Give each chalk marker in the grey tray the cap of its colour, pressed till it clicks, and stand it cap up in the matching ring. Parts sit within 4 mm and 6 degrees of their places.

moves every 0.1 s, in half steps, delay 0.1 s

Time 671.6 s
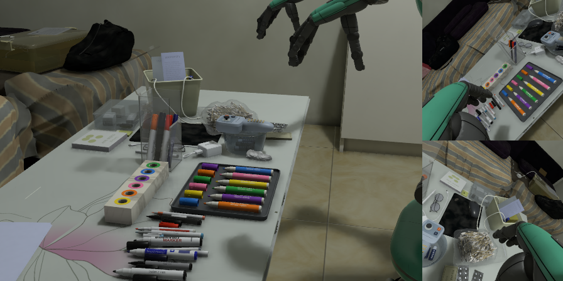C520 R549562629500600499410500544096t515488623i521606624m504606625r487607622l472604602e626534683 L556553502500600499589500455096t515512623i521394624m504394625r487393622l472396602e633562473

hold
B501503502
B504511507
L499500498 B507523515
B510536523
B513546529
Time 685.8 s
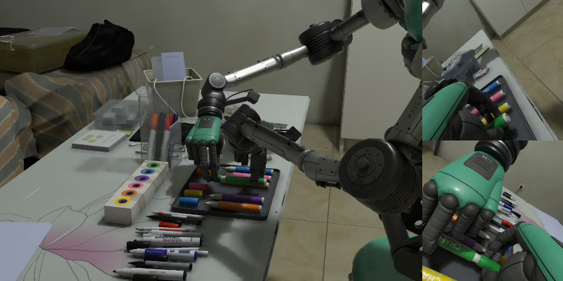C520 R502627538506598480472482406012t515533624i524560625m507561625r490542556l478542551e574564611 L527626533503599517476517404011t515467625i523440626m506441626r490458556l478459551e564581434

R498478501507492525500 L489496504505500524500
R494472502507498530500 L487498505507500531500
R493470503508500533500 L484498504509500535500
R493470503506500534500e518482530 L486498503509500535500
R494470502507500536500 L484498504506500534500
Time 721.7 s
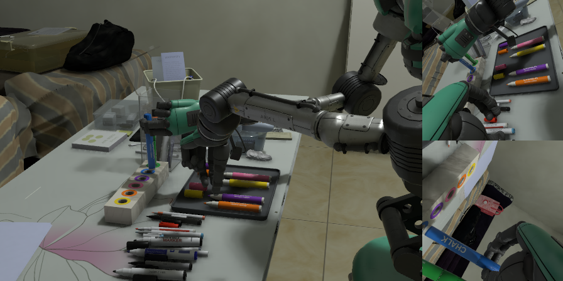C520 R466597545417514554445497417012t515533625i523560625m507561625r490543556l478542551e592590581 L502607485500600500531500405023t515472624i524434626m507434625r490459566l479461560e566552401

hold
hold
R500502500502498506500i499494498m499496498e503500501
R500504500505498509500e503500501
R502506499505498507500
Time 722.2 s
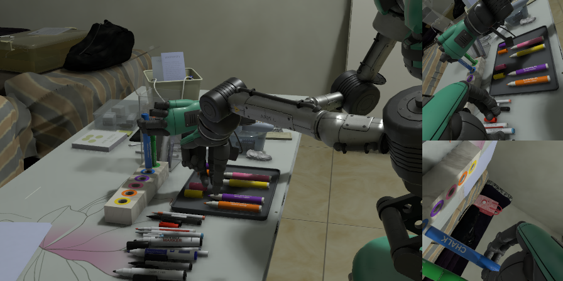C520 R465598545416512553446496416012t515533625i523560625m507561625r490543556l478542551e591590582 L502607485500600500531500405023t515472624i524434626m507434625r490459566l479461560e565552401

R502504499504500505500e500500504
hold
hold
hold
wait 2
R502500499
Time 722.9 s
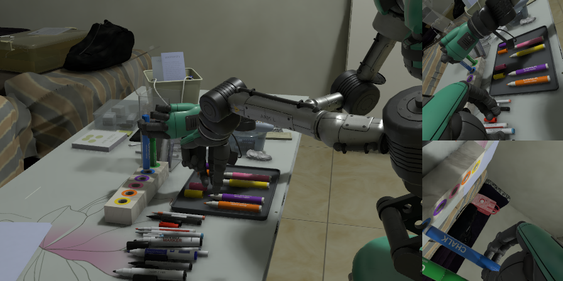C520 R465598545416508553446497416012t515533625i523560625m506561625r490543556l478542551e592590582 L502607485500600500531500405023t515472624i524434626m507434625r490459566l479461560e565552401

R504502500
R507504502
R503506503
R500508500
R500508500
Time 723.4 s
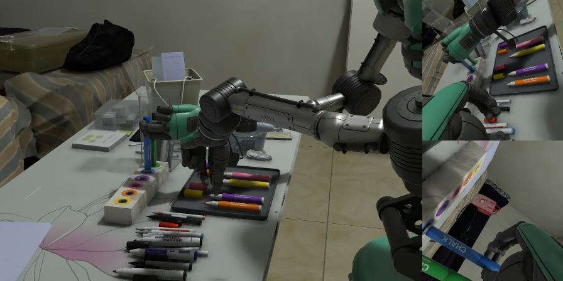C520 R466600546416508554446497416012t515533625i523560625m506561625r490543556l478542551e592590582 L502607485500600500531500405023t515472624i524434626m507434625r490459566l479461560e565552401

R502508499
R502510499
R500510500
R500510500
R500510500
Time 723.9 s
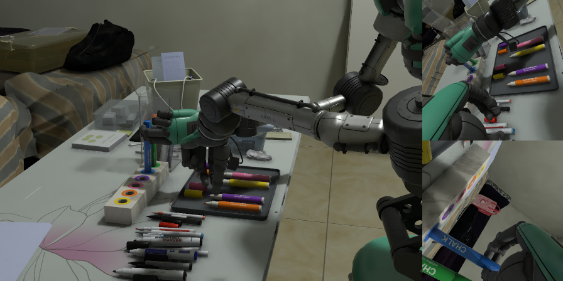C520 R466602546416508553446497416012t515533625i523560625m506561625r490543556l478542551e593591581 L502607485500600500531500405023t515472624i524434626m507434625r490459566l479461560e565553401

R500512500e497498503
R500512500e495496508
R500510500e493494511
R500512500e496496506
R500510500
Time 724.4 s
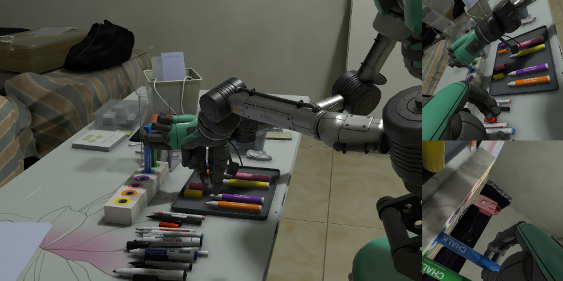C520 R466605546416508554446497416012t515533625i523560625m506561625r490543556l478542551e592590582 L502607485500600500531500405023t515472624i524434626m507434625r490459566l479461560e565552401

R502510499
hold
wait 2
R500500500
Rt500511497i500495499
Rt500505499i500498500m500498500 L504500505500502500500
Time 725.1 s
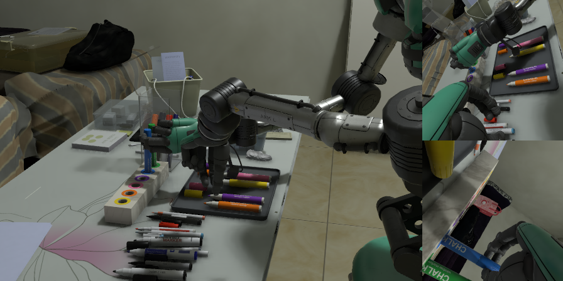C520 R466607545416509553446497416012t515533625i523560625m506561625r490543556l478542551e592590582 L502607485500600500531500405023t515472624i524434626m507434625r490459566l479461560e565552401

Rt500499500i499500500m500501500 L507504512500504500500
R512498493i499501500 L511506519500508500500
R530496482t500498500i500502500m500502500 L515508524500510500500
R546498481497498493500t500498500i500502500m500502500 L519510529501512502500
R552500489491498482500t500495500i500504500m500504500r500499502l500499501 L521512535501514502500
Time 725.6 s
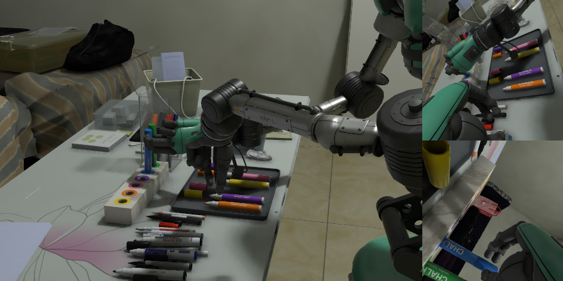C520 R468607544416509553446497416015t514531625i523562625m506562625r490543556l478542551e594591582 L504609488500600500526500403023t515472624i524434626m507434625r490459566l479461560e565554402

R548506508486496469500t501496500i500503500r500500504l500499502 L524514540500516500500e485512518
R538512522482492458500r500499503l501498506 L525514544500518500500
R530514534479490450500i501501500r500498506l501499503 L528516547500518500500
R528516536479490448500r500499504l501498505 L529518549500518500500
R527516537479492448500r500500504l501499504 L529516549500520500500
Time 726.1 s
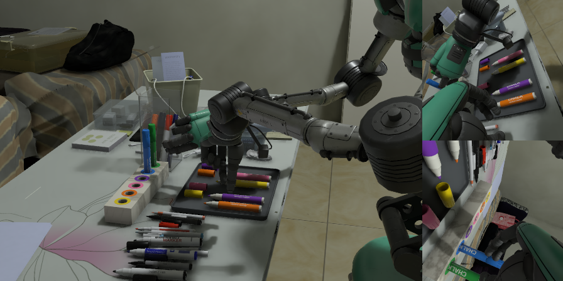C520 R480611547422543545451502413024t515527625i524565626m506566625r490541561l478540555e596587596 L512613500500600501510501401023t515472624i524434626m507434625r490459566l479461560e561558407

R527516537479492448500r500500502 L529516549500520500500
R525516540479492448500t500501500r500500502 L529516549500518500500
R525516540479492448500l500500501 L528518547500518500500
R524516540479494448500r500500502 L528516547500518500500
R524516540477492449500 L528516547500520500500
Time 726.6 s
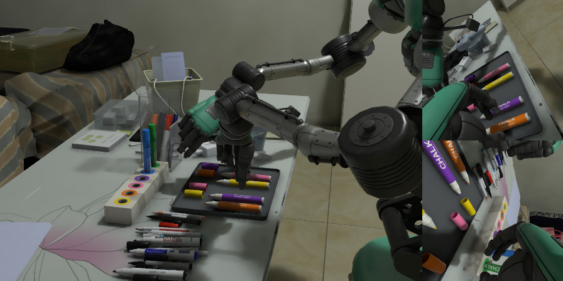C520 R488617555447580528460506409023t515527625i524566625m506566625r490541565l479539559e590573613 L519617512500600500493500400023t515472624i524434626m507434625r490459566l479461560e558564416

R522518541477492449500r500499501 L526516541500518500500
R522518541477494451500 L522518537500514500500
R521518539479494450500 L518520530500510500500
R523518538479492450500 L513522523501508502500
R519516534479492455500 L509522514500506500500
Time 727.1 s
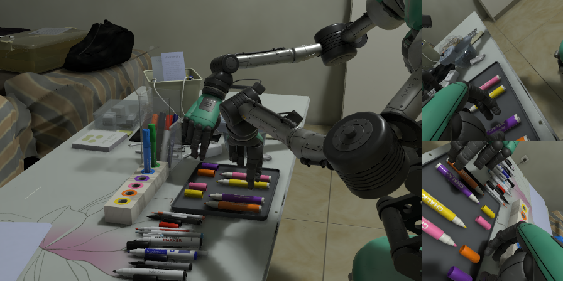C520 R496623565485599509468504405023t515528625i524566625m506566625r490540566l478539559e585566617 L525622522500600500480500402023t515472624i524434626m507434625r490459566l479461560e555568424

R517514528483494459500 L505518507
R514512520487496471500 L503514503500502500500
R509508514492498479500 L503508501
R505504507496498489500 L502504499
hold
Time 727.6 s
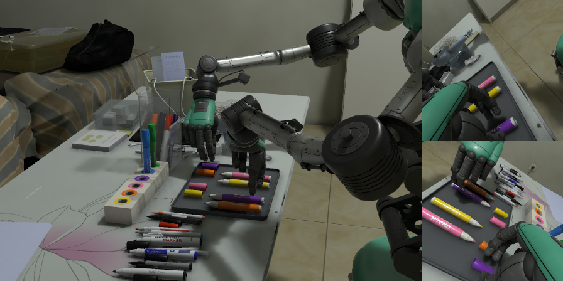C520 R500626570513599496473500404023t515528625i524566625m506566625r490540566l478539559e578565613 L526626523499600500477500403023t515472624i524434626m507434625r490459566l479461560e555570426

L500500500
hold
hold
hold
hold
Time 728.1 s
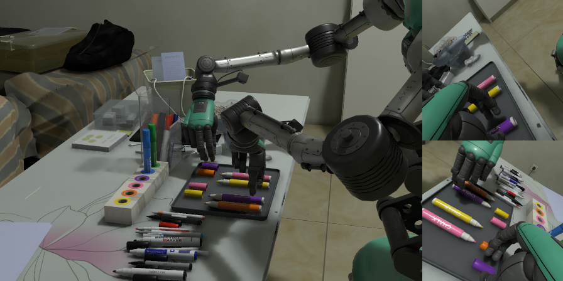C520 R501626570514599496474500403023t515528625i524566625m506566625r490540566l478539559e577565612 L526626523499600500477500403023t515472624i524434626m507434625r490459566l479461560e555570426

hold
hold
hold
hold
hold
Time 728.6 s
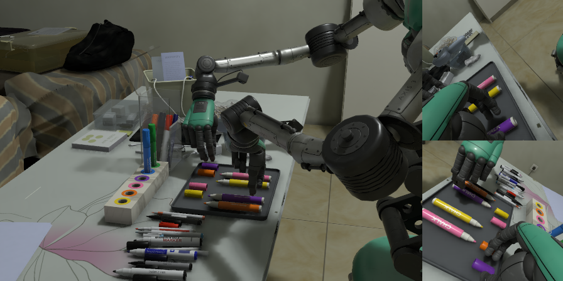C520 R501626570514599496474500403023t515528625i524566625m506566625r490540566l478539559e578565612 L526626523499600500477500403023t515472624i524434626m507434625r490459566l479461560e555570426

hold
hold
hold
hold
hold
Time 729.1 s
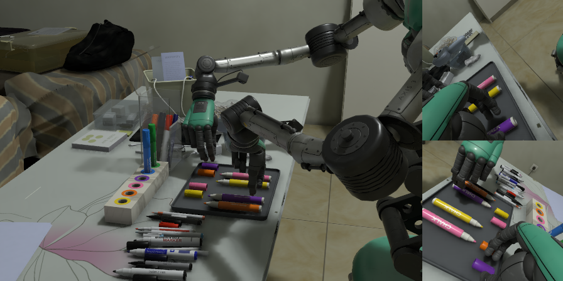C520 R501626570514599496474500404023t515528625i524566625m506566625r490540566l478539559e578565612 L526626523499600500477500403023t515472624i524434626m507434625r490459566l479461560e555570426

hold
hold
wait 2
R501512502t500503500i500498500m500499500 L500512500t500499500i500502500m500502500
R501526502 L500526500t500498499i500503499m500502499
R500530500500502500500t500508498i499496499m500496499r500500498l500500499 L501530502499500498500t501492498i499506498m499504498r500500498l500500498
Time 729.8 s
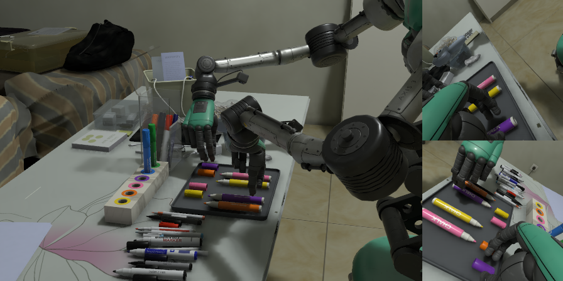C520 R501627570513599496474500404022t515528625i524565625m506566625r490540566l478539559e577566612 L526627523499600500478500403023t515472624i524434626m507434625r490459566l479461560e555570426

R499522498t500501500i500499500m500499500r500501500l501500500 L500524500t500499500i500502500m500501500r500501500l501500500
R500516500t500506498i499497499m500497499r500500499l501500499 L500518500t500495499i499503499m500503499r500500499l500500499
R501514502t500498501i500500501m500499501r500500501l500500501 L500514500t501492498i499504499m500504499r500500497l501499498
R501510502t500503500i500498500m500498500 L500508500t500502501i500498501m500499501r500500501l500500501
Rt500504499i500498499m500498499r500500498l500500499
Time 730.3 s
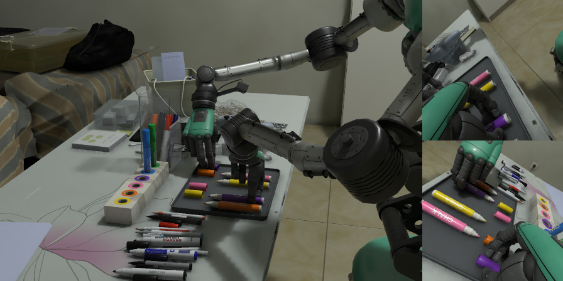C520 R500632570513599496473499404013t515534624i523562625m506563625r490540565l479539559e577567610 L526633524500600500478500403013t515467623i523439624m506439624r490460565l479461558e556572428

Rt500507498i500496499m500496499r500500497l501500497 Lt499505502i501496501m500496502r500500502l500500502
Rt501509498i499495499m500496499 Lt500503501
Rt500507498i499496499r500500497l501501497 Lt500501500i500499500m500499500
Rt500506498m500498499r500500497
Rt500504499i500498500l500500498
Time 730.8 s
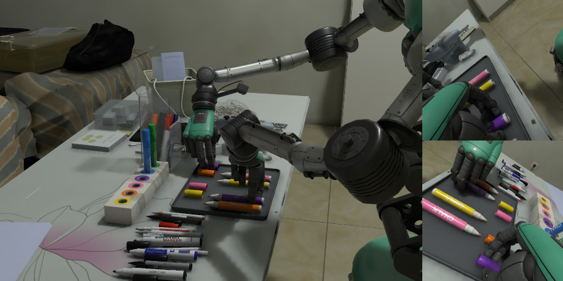C520 R501633570513599496473500404013t515533624i523562625m507562625r490540563l479539556e577567610 L526634524500600500477500403021t515471625i524435626m506435626r490460566l479461560e556572428

Rt501508498i500496499m500497499r500501498l500501498 Lt500494500i500506500m500506500
Rt501514496i499493498m499494498
Rt501516495i499492498r500501498l500501498 Li500507500m500506500
Rt502517494i499492497m499493497r500501498l500501498 Lt500498499i500502499m500502499
Rr500501498 Lt501491497i499504498m500504498r500500499l500500499
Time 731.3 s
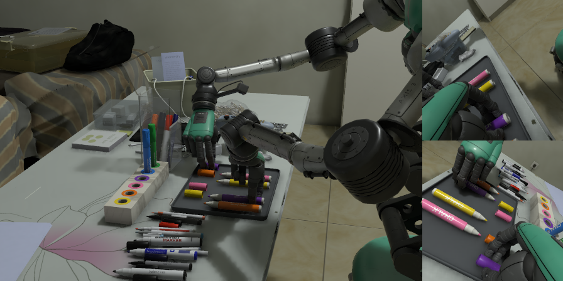C520 R501633570513599496473500404012t515534624i524562625m506562625r490541559l479541553e577567610 L526633524500600500478500403014t515469625i524440626m506440626r490460566l479461560e556572428

Rr500501498l500501498 Lt502484494i499507497m499506496r500500497l500500497
Lt502481493i498508497m499508496
Li499509497r500500497l501500497
R499488498r499501499 L500492500t501483495r500500497l501499498
R499470498e502486516 L500480500l501499498e491490493
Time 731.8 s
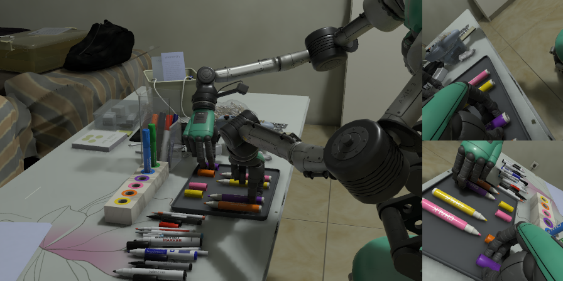C520 R501633570514599496473500404012t515534624i524562625m506562625r490542557l478542551e577567610 L526633524500600500478500403011t515466624i524440625m506440625r490460563l479461556e556572428

R496458482499502503500 L501468502502500499500i498509497r500500497l500500498
R491462454493506503500 L502462506504502499500t502483494r500500497l500500498
R487478424487510505500 L505466513510502498500
R483492404485514506500 L505482524516500496500r500499497l500499498
R482500400485516506500 L508498527519500495500
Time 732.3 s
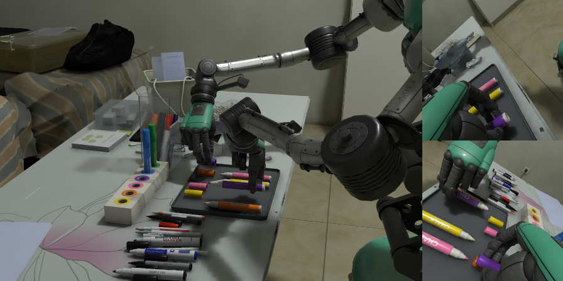C520 R498626559511599490468493405012t515535624i524561625m506562625r490543556l478542551e577567611 L526626526501600505477505403011t515466624i524440625m506440625r491460559l479460553e555570427

R483500408485514506500 L507502523518502496500
R486500428487510505500 L504502516514502497500r499499499l500499499
R491500452491508503500 L502500512508500499500
R495500474 L503500507504500500500
L501500504502500499500r500498499
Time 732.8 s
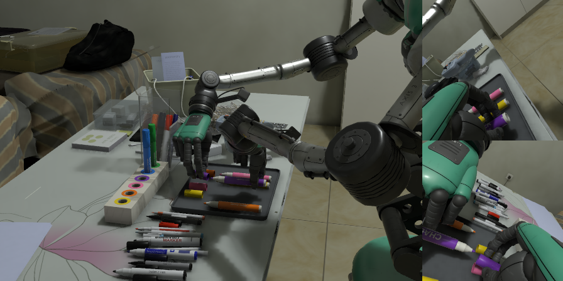C520 R494626540506597478459483410012t515535624i524561625m506562625r490543556l478542551e576572603 L527626531504599516477517404011t515466624i524440625m506440625r490458557l478458551e557573428

hold
hold
R506500500499498498500
R512500498497496497500
R519500495
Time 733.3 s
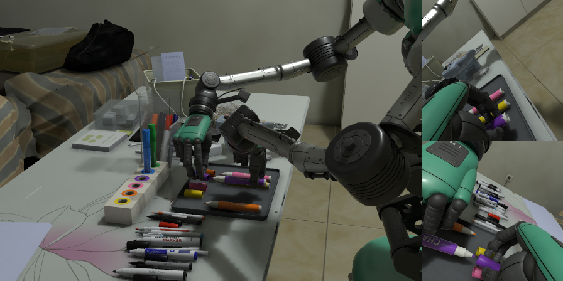C520 R495626539507597478460482410012t515535624i524561625m506562625r490543556l478542551e576572603 L527626531505598517477518404011t515466624i524440625m506440625r490457556l478458551e557573428

R526500495499498498500
R526500495
R519500495
R512500498
hold
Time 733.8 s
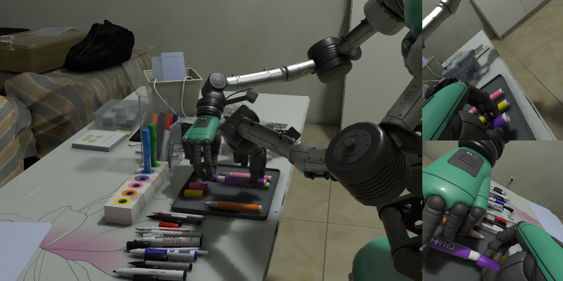C520 R500626538508597477461482410012t515535624i524561625m506562625r490543556l478542551e579574605 L527626531505598517477517404011t515466624i524440625m506440625r490457556l478458551e557573428

hold
hold
R499498498499500498500
R499496498499500496500
R499496496499498496500
R500498496499496498500
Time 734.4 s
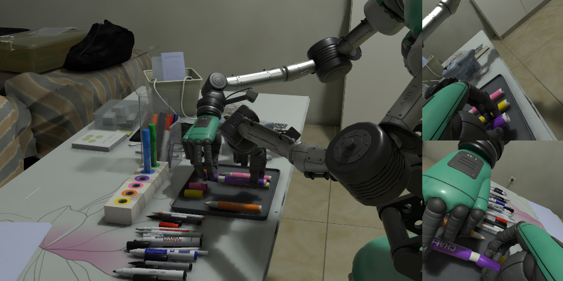C520 R501626538510597477460482410012t515535624i524561625m506562625r490543556l478542551e579574605 L527626531505598517477517404011t515466624i524440625m506440625r490457556l478458551e557573428

R502500495500492500500
R502500495500486500500
R502498495500482500500e479490491
R503498497500480500500
hold
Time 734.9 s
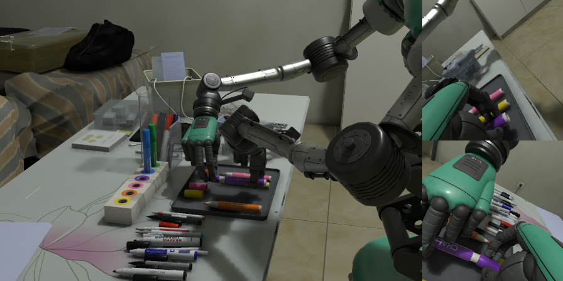C520 R501626536512597478470482406012t515535624i524561625m506562625r490543556l478542551e576573603 L527626531504598517477517404011t515466624i524440625m506440625r490457556l478458551e557573428

R502500499500494500500
hold
R500498500500500500500
R500498500501500502500 L500498500501500502500
R502490499503496507500 L496498501502500510500
R502482499504492518500 L492498501504500518500
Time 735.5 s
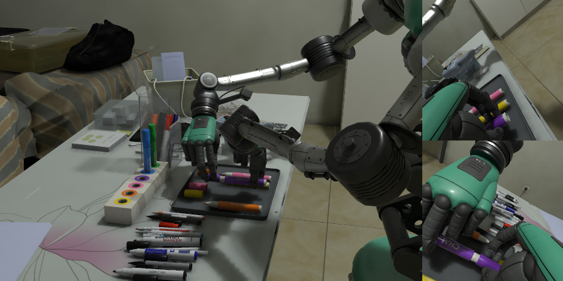C520 R501626536513597479475482405012t515535624i524561625m506562625r490543556l478542551e574572602 L527626531504598517476518404011t515466624i524440625m506440625r490457556l478458551e557573428

R498474501508494527500 L488498502505500526500t501483494
R493470503508498533500 L484498504508500533500
R492466501510500537500 L482498504510500537500
R492466501510500537500 L482498504510500539500
R494468500510500537500 L482498504508500540500
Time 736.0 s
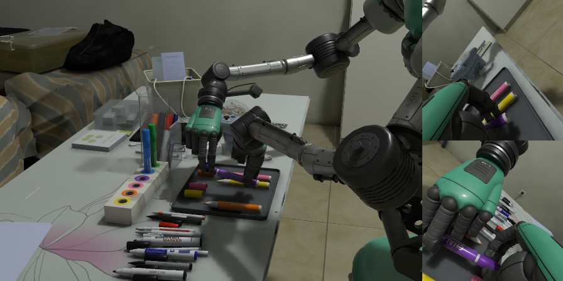C520 R499619537490598485482484403012t515535624i524561625m506562625r490543556l478542551e578571607 L523626532481595523472517405011t515466624i524440625m506440625r490457556l478458551e560574425

R496468501510500537500 L484500504508500540500
R500472500510500537500 L484502504508500538500
R502474499510500539500 L484502504508500538500
R506478498510500539500t501516494i498491497 L484504502508500540500
R508484499510500537500 L488508502510500539500
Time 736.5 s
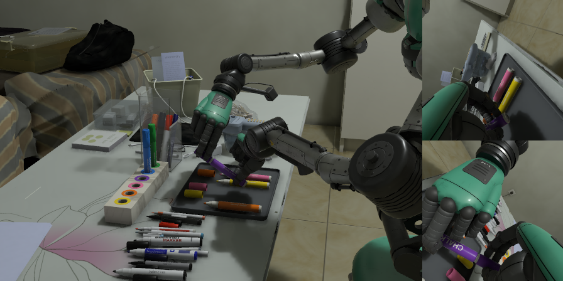C520 R497611537458591494487487402012t515535624i524561625m506562625r490543556l478542551e585570614 L517625534450582530467514407011t515466624i524440625m506440625r490457556l478458551e565576422

R512490498510500537500 L490514502510500537500
R516496496508500538500 L492518501508500538500
R518500496508500538500 L492522501508500538500
R518504496508500533500 L494520502508500533500
R514504497507500525500 L498516501507500523500
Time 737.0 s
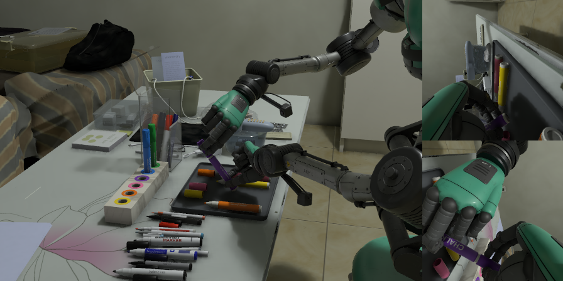C520 R499608537431572501490491401012t515535624i523561625m506562625r490543556l478542551e595572617 L514628535427558536463510408011t515466624i524440625m506440625r490457556l478458551e573580422

R510502498504500516500 L500510500504500516500
L500504500501500508500
hold
R500500500
L500500500
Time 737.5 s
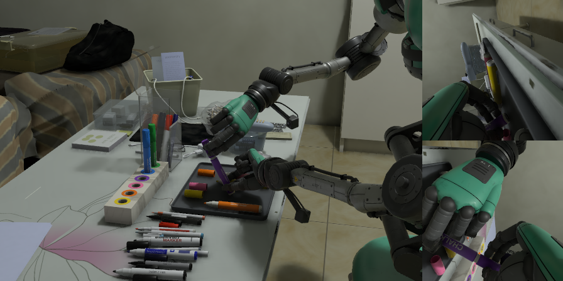C520 R501608537422563503491493401012t515535624i523561625m506562625r490543556l478542551e601575617 L513630535420547537462508408011t515466624i524440625m506440625r490457556l478458551e577583423

hold
Re489486511
R500500500e479474518
R500500500501502502500e474466522
Re479472518 Lt501488496i499507498m500505498
R504504500502500506500 Lt500497499i500502499m500502499
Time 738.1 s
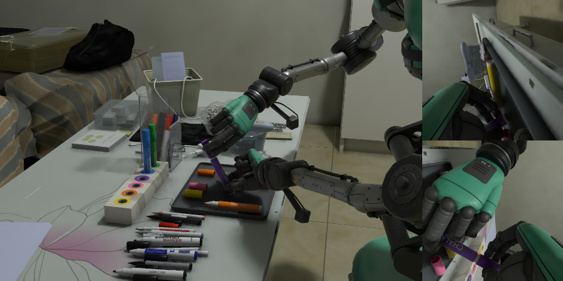C520 R501609536422563503491494401012t515535624i523561625m506562625r490543556l478542551e597570620 L513630535420547537462508408011t515466624i524440625m506440625r490457556l478458551e577583423

R506506500503500509500 L503498497t500501500i500499500m500499500
L517488487t500501500i500498500m500499500
R502500499 L526480473497500497500t500501500i500498500m500498500
L513480444491500488500t500502500i500497500m500498500
R502500499501500502500 L493484417485500478500t500504500i500496500m500496500r500501502l500501501
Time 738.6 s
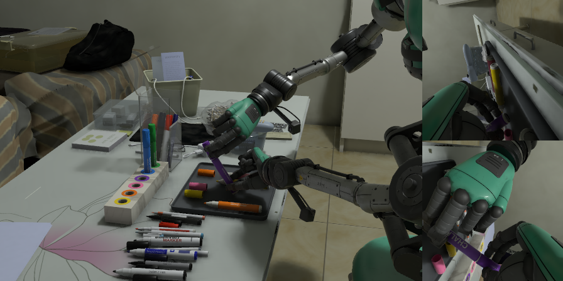C520 R502609536419559504491495401012t515535624i523561625m506562625r490543556l478542551e598570620 L516628532420548537462507408015t515468624i524438625m506438625r490457556l478458551e580582420

R505500496504504505500 L475484405481500473500r500502504l501502503
R511498494505510509500 L468478407481498471500r500504505l501503504
R518496491509516514500 L460466427478498470500r500502506l501501505
R522496490513520517500 L458450451477500468500r500500504l500501504
R524496489514524520500 L455436476477500466500r500499503l500500503
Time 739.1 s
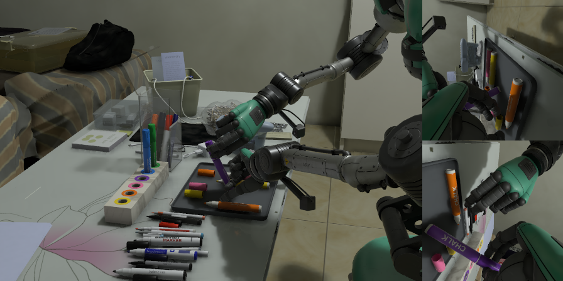C520 R503609536417555510487497401012t515535624i523561625m506562625r490543556l478542551e603576616 L512625512431567528463502407023t515472624i524434626m506434625r490460560l479461555e567561405

R524496489512526521500 L455430489477500466500r500500502
R526498488512528521500 L454426498479500467500r500500502l500500502
R526498488510528522500 L454428498480500469500r500500502
R524500489511528524500 L455428500477500468500
R522502490510526522500 L462432508477500468500
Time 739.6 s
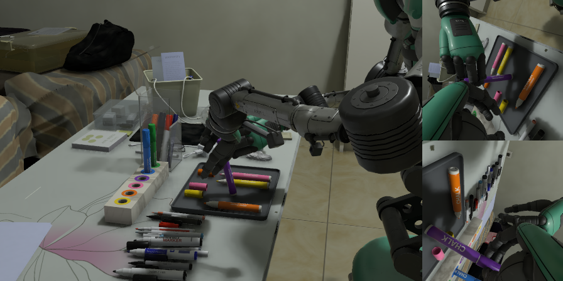C520 R509608534414538533465504406012t515535624i523561625m506562625r490543556l478542551e619589598 L501610506454588513462494408023t515472624i524434626m506434625r490460565l478461559e554551410

R521502492508522521500 L481442530477500468500
R519502493506518517500 L505458554478500470500
R512500493504514511500 L531476576480500475500
R507500495503508507500 L546490588484500480500
L549498584487500483500
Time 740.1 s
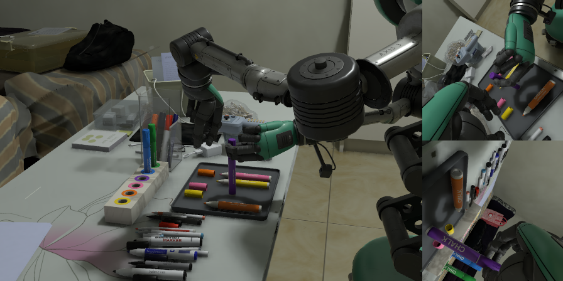C520 R515608533418521553446502416012t515535624i523561625m506562625r490543556l478542551e631593582 L498596515481598493459485410023t515472624i524434626m506434625r490459566l478461560e539548428

L540500573491500486500
L530500551495500491500
L519500529496500495500
L509500512
L502500506
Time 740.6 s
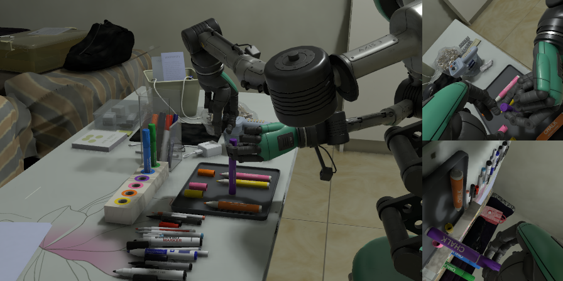C520 R515608532418519554445502416012t515535624i523561625m506562625r490543556l478542551e632593581 L508596531492598485457482411023t515472624i524434626m506434625r490459566l478461560e534548443

hold
L500498500
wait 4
L507504497
R500500500 L512510493
R500502500 L511514494
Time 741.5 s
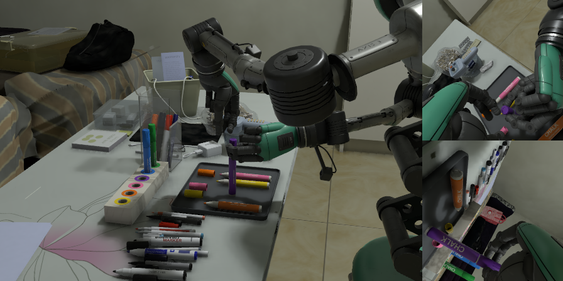C520 R515608532418519554445502416012t515535624i523561625m506562625r490543556l478542551e632593581 L509596531492598485457483411023t515472624i524434626m506434625r490459566l478461560e534549443

L504514499
L501516502
R499502503 L500516500
L500516500e500500500
R497502503 L499520498
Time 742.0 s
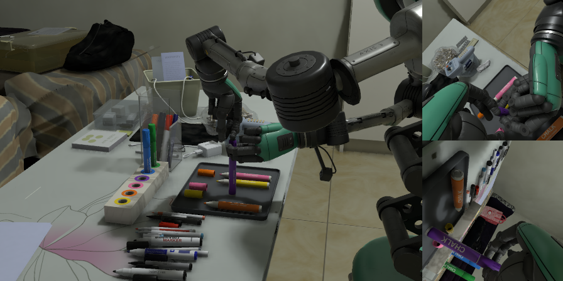C520 R515608532418519554445501416012t514535624i523561625m506562625r490543556l478542551e632593581 L510599531492598485457483411023t515472624i524435625m506434625r490459566l478461560e535550442

L499524498i500497501
R497502503500502500500 L500524496
L498524494i501493502
L497522493i501491503
Li502490503
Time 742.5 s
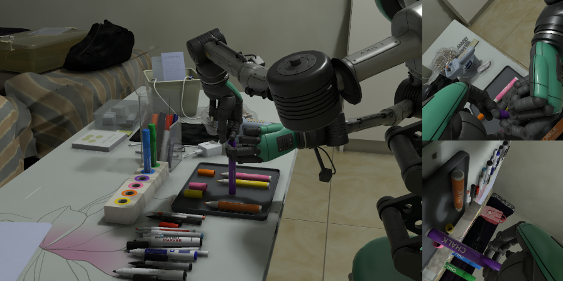C520 R515609532418519554445501417012t514536623i523562625m506563625r490543556l478542551e631593581 L510601532492599486457484411020t515472624i523440623m506434625r490459566l478461560e535550442

Li502488504
Rt503514495i498491498m500491497 L497518493i502487504
Rt503513496i499492498m501492497 L497500493i502486504
Rt503512496 L496482489i502485504
Ri499493498m500494498 L491466476i502487502
Rt503512496m499496498 L481454460i501496500
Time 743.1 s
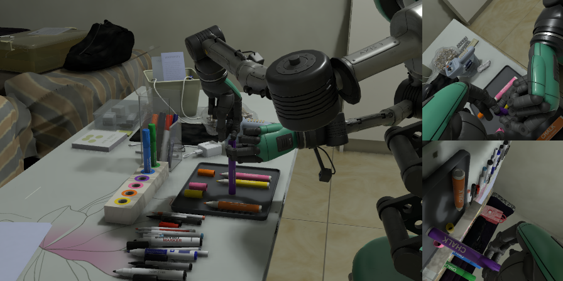C520 R514609533418519555445501417012t515534624i523561625m507562625r490543556l478542551e632593581 L510598530492599485457483411027t515472624i525427627m506434625r490459566l478461560e535550442

Ri499494498 L469460435i499506499
R500498500 L460474415500496500500i499509498
R500480500 L462492405504488499500e525488429
R496458500t502511497 L471506406506478498500e535492423
R471446496 L486518416508470499500e542500424
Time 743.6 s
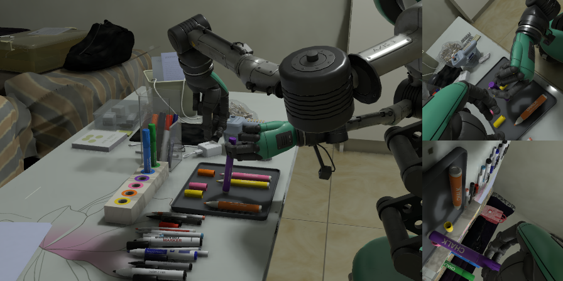C520 R514606533419519555445502417012t516535624i523562625m506562625r490543556l478542551e631593581 L501592511493599486462484409024t515472624i524433625m506434625r490459566l478461560e537546429

R441450492 L495526429508466499500e546504429
R415466489500498500500 L500532436508464499500
R398480489e392506496 L498530439508462499500
R391488487e374494511 L500530438508462499500
R390490490e367478520 L500530438508464499500
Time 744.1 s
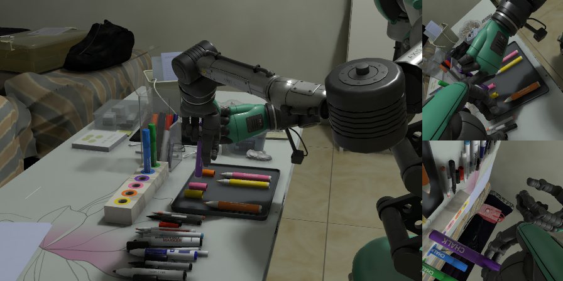C520 R495597530418519554445502417012t516534624i523562625m506562625r490543556l478542551e615595578 L500598493497600492493492401024t515472624i524433625m506434625r490459566l478461560e549546411

R390494498e380470517 L500528438508464499500
R393496510e403470504 L498528439508464499500
R406504522 L501526446508468499500
R422508531 L500522453508474499500
R447510528t500511497i499495499m500496499 L501516468506482500500
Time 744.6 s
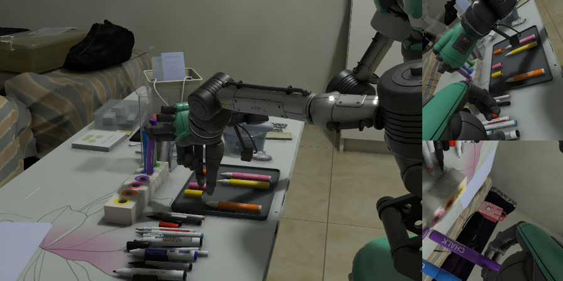C520 R469596532418519554445502417012t516534624i523562625m506562625r490543556l478542551e588589579 L500606479500600499523499403024t515472624i524433625m506434625r490459566l478461560e562544399

R467506521 L501510480503488501500
R487504511500498500500 L501504491
L500500496500498500500
hold
R500500500
